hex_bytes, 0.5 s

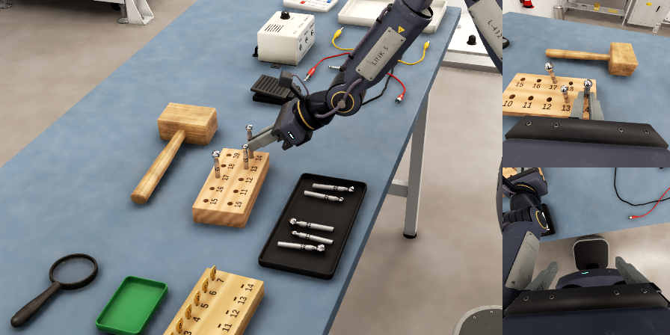R 282 582 1306, 0 100 0, 44 0 90, 110. L -30 798 1262, -79 58 20, 25 0 97, 9. Camera 872, -3 56 83, 100 5 0

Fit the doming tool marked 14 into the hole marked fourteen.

7FC8007FE8008008000007527FD876800800800FFF
